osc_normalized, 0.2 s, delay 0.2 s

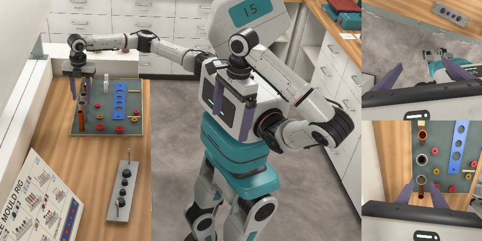R 483 -529 142, 0 1 -100, -86 50 1, 50. L 252 215 455, 0 0 -100, 0 -100 0, 128. Base. Camera 870 970 1169, -41 -69 -60, -88 47 7

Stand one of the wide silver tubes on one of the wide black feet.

[0.000, 0.000, 0.000, 0.000, 0.000, 0.000, 0.21, 0.000, 0.000, 0.000, 0.000, 0.000, 0.000, -1.00, 0.000, 0.000, 0.000]
